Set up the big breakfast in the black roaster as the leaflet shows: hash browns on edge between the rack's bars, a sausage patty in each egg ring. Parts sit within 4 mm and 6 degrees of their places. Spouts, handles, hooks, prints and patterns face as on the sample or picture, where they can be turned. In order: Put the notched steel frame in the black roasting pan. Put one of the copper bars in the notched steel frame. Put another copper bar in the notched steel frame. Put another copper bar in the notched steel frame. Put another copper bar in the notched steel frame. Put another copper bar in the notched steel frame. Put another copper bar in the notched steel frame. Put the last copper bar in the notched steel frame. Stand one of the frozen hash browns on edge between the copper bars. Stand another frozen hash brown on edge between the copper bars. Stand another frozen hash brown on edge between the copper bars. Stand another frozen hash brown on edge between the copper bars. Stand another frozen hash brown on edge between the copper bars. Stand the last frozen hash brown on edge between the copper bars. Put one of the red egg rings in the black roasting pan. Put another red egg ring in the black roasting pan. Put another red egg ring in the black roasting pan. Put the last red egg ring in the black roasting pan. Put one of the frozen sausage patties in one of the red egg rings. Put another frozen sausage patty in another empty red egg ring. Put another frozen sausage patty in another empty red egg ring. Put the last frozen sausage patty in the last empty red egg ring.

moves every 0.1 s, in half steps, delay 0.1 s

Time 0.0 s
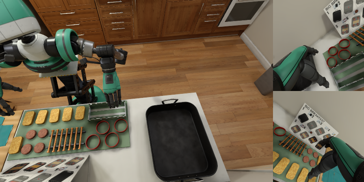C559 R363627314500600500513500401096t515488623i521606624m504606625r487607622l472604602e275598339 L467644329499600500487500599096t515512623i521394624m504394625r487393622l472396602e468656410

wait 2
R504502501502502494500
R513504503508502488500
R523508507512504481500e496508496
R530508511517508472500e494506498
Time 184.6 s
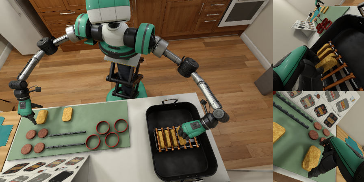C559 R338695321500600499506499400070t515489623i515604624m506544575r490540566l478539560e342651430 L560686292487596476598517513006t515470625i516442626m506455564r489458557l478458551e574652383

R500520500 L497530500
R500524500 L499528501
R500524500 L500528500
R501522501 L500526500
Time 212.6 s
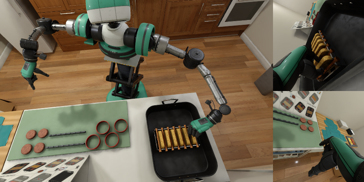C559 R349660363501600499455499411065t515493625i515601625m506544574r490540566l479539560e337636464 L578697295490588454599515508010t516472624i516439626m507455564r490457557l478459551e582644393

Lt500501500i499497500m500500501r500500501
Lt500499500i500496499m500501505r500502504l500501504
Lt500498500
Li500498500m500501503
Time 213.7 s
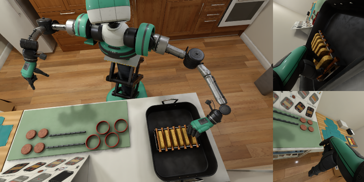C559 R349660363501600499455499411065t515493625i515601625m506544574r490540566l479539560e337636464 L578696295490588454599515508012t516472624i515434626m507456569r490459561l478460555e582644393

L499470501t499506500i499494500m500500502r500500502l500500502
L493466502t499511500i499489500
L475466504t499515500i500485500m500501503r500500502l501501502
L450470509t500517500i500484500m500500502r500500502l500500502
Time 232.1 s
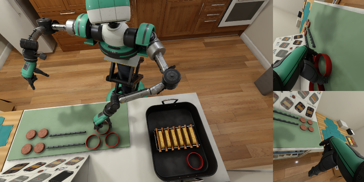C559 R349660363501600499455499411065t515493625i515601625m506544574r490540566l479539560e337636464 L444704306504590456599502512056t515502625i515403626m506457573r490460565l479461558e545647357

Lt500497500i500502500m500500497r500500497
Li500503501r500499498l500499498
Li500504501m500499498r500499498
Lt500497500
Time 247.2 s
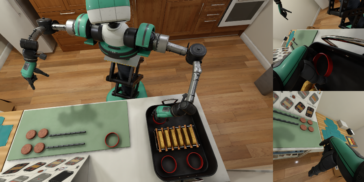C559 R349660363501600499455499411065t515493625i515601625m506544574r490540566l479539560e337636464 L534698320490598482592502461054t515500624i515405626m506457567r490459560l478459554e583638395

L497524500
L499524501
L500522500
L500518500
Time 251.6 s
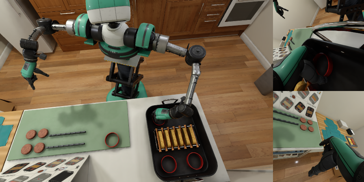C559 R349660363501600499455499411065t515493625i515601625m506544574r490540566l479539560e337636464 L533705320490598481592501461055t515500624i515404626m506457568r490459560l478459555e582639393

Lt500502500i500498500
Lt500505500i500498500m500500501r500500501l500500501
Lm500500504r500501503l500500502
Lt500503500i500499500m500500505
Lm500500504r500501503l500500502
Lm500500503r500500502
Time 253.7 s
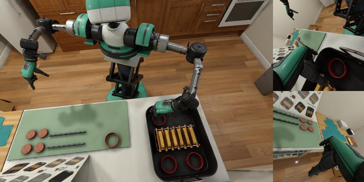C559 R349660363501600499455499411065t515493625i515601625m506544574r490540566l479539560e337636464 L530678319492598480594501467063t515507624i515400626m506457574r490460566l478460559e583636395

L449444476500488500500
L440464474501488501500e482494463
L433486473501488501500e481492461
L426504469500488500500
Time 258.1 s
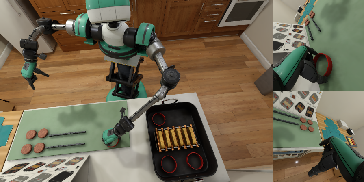C559 R349660363501600499455499411065t515493625i515601625m506544574r490540566l479539560e337636464 L460704287501598479599502512054t515500625i515404626m506457570r490460563l479460556e543646356

Lr500499498l500499498
hold
L500492500
L500478500
L501458501e506476500
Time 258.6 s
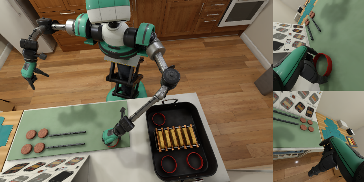C559 R349660363501600499455499411065t515493625i515601625m506544574r490540566l479539560e337636464 L460703287501598479599502512054t515500624i515404626m506457568r490459560l479459554e543646356

L506440502
L517428507
L533422514
L556426518
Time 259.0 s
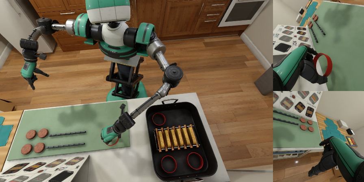C559 R349660363501600499455499411065t515493625i515601625m506544574r490540566l479539560e337636464 L463691288501598479599502512054t515499624i515404626m506457568r490459560l479459554e546641357

L577438525
L593456531
L604470536
L613484539e577492563
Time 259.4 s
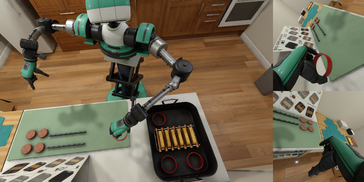C559 R349660363501600499455499411065t515493625i515601625m506544574r490540566l479539560e337636464 L478680294501598479599502512054t515500624i515404626m506457568r490459560l479459554e558637364

L616496541e577494573
L614502540
L614504540
L616504539
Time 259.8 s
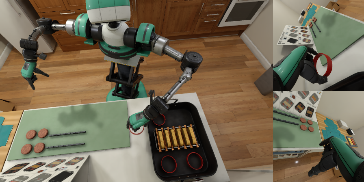C559 R349660363501600499455499411065t515493625i515601625m506544574r490540566l479539560e337636464 L501679302500598479599502512054t515499624i515404626m506457568r490459560l479459554e573636378

L616504539
L616504539
L614504540
L614504540
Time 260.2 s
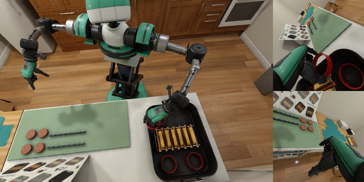C559 R349660363501600499455499411065t515493625i515601625m506544574r490540566l479539560e337636464 L524679309500598479599502512054t515499624i515404626m506457568r490459560l479459554e582636393

L616504539
L616506539e518500561
L613512539e513504557
L608522538
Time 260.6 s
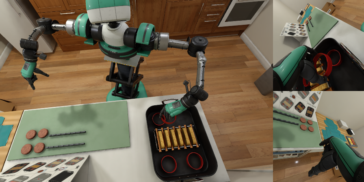C559 R349660363501600499455499411065t515493625i515601625m506544574r490540566l479539560e337636464 L547680318500598479599502512054t515499624i515404626m506457568r490459560l479459554e587635408

L603534535
L588550530
L568562523
L543564514
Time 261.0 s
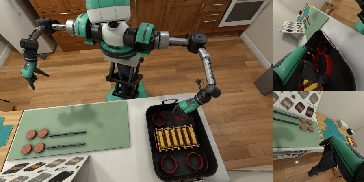C559 R349660363501600499455499411065t515493625i515601625m506544574r490540566l479539560e337636465 L567688324500598479599503512054t515499624i515404626m506457568r490459560l479459554e588635416

L523554507500498500500
L509536502
hold
hold
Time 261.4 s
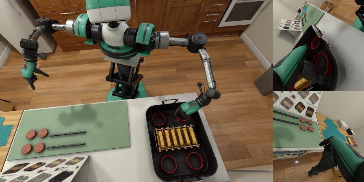C559 R349660363501600499455499411065t515493625i515601625m506544574r490540566l479539560e337636464 L571698326500598479599503513054t515499624i515404626m506457568r490459560l479459554e588635417

hold
L499504499
L499510499499502499500
L499518499
L497520500497502500500
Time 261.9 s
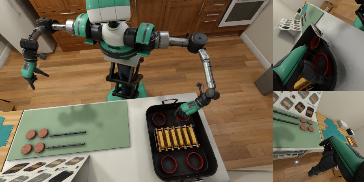C559 R349660363501600499455499411065t515493625i515601625m506544574r490540566l479539560e337636464 L571699326501598479599502513054t515499624i515404626m506457568r490459560l479459554e588635416

L499522499
L500520500
L500516500
L499512501t500497500r500499500
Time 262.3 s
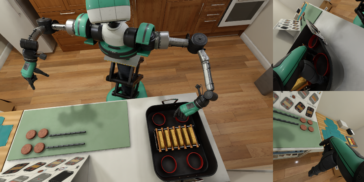C559 R349660363501600499455499411065t515493625i515601625m506544574r490540566l479539560e337636464 L571703325500598478599502512054t515499624i515404626m506457568r490459560l479459554e588636416

Lt500499500i500501500
Lt500501500i500499500r500501500
L500500500t500501500i500498500r500501500
Lt500502500i500498500
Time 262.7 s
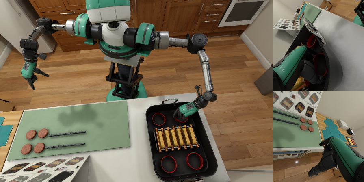C559 R349660363501600499455499411065t515493625i515601625m506544574r490540566l479539560e337636464 L571705326500597478599502512055t515500624i515403626m506457568r490459560l479459554e588636415

Lt500502500i500498500
Lt500505500i500498500m500500502r500500502l500500502
Lm500500504r500499503l500502503
Lm500500505r500499503
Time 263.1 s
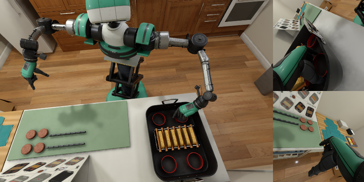C559 R349660363501600499455499411065t515493625i515601625m506544574r490540566l479539560e337636464 L571705325500597478599502512060t515504624i515400625m506457569r490460561l478459555e588636415

Lr500500502l501501503
Lr500500502
Lm500500501r500500502
Lr500500502l500500501
hold
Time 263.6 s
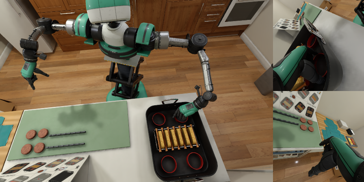C559 R349660363501600499455499411065t515493625i515601625m506544574r490540566l479539560e337636464 L571705326500597478599502512063t515507624i515400626m506457574r490459565l479461559e588636415

Rt500504500i500494500 L500492500
Rt500510500i500489500 L500480500
Rt500510500i500489500 L496466499500498500500
Rt500508500i500496500 L486456498500496500500
Rt500503500i500497500 L470450495501490501500
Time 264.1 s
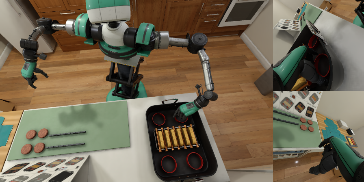C559 R349660363501600499455499411050t515502625i515590625m506544574r490540566l479539560e337636464 L571702325500597478599502512063t515507624i515400626m506457574r490459566l479461559e588635416

Rt500499500 L453446490503478503500
Rt500503500i500493500m500500498r500500499l500500498 L443448486504468504500
Rt500499500i500499500m500500501r499500500l500501500 L443454486506462505500
Rt500503500i500497500m500500499r500500499l500500499 L445460486506460505500
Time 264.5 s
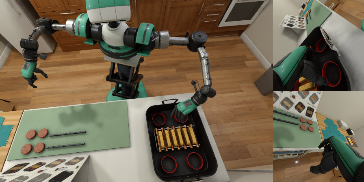C559 R349660363501600499455499411045t515505625i515586625m506544574r490540566l479539559e337636464 L562692324502598480597503525063t515507624i515400626m506457574r490459566l479461559e589634419

Rt500500499i500503500m500500501r500500501l500500501 L448462486506458505500e500498508
L447462488506460505500
L445462486506460505500
L444464488506460505500
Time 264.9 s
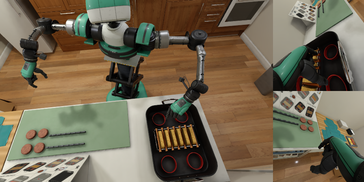C559 R349660363501600499455499411044t515506624i515586625m506544574r490540566l479539559e337636464 L553685321504599484587504549063t515507624i515400626m506457574r490459566l479461559e589633420

L445464486504458504500
L445464486504458504500
L445464486506458505500
L445466486505458507500
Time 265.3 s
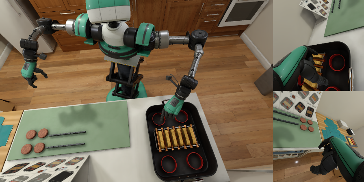C559 R349660363501600499455499411045t515505624i515587625m506544574r490540566l479539560e337636464 L541677318505599490568504574063t515507624i515400626m506457574r490459566l479461559e588631417

L447466488505458507500
L447466488506460505500
L445464486506460505500
L447464485506460505500
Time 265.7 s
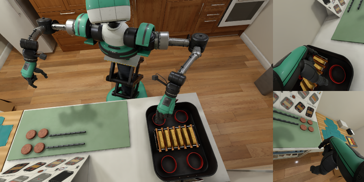C559 R349660363501600499455499411045t515505624i515587625m506544574r490540566l479539560e337636464 L530670316503600495544503590063t515507624i515400626m506457574r490459566l479461559e587632410

L448466486506460505500
L455470490504464504500
L466478494503472503500
L480486496501484501500
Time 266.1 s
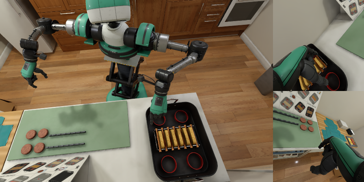C559 R349660363501600499455499411045t515505624i515587625m506544574r490540566l479539560e337636464 L519663313501600499519501598063t515507624i515400626m506457574r490459566l479461559e584634397

L491492498501494501500
hold
hold
hold
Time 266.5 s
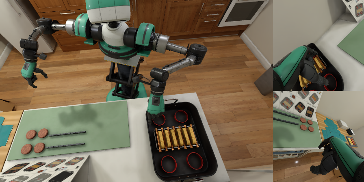C559 R349660363501600499455499411045t515505624i515587625m506544574r490540566l479539560e337636464 L517661313500600500511500599063t515507624i515400626m506457574r490459566l479461559e582635392

hold
hold
L500502500
hold
L500502500
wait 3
